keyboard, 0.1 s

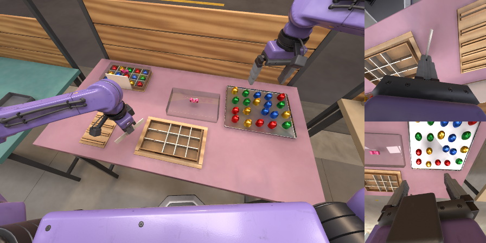R 288 357 394, 0 100 0, 100 0 3, 94. L -210 521 289, 1 100 4, -73 -2 69, 2. Base. Head -2 58. Camera 1461, 0 85 53, 100 0 0

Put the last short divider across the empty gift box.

L> d13 f1 w1 q4 x2
